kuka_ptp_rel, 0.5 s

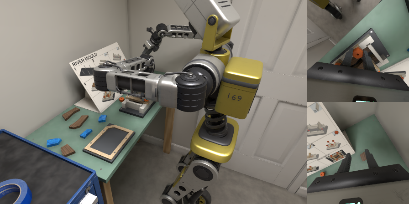R joints 91 69 -87 108 -116 71 53, 530 -347 205, 58 -10 -81, -18 -98 0, 42. L joints 86 6 -97 98 -95 84 -136, 353 -54 82, 0 0 -100, 76 66 0, 29. Torso joints 456. Base. Camera -71 671 614, 39 -74 -55, -88 -48 2

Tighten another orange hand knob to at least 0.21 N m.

L: PTP_REL {A1 0.33, A2 -0.02, A3 -0.34, A4 0.00, A5 0.25, A6 -0.31, A7 -13.69}
L: GRIP(44.3)
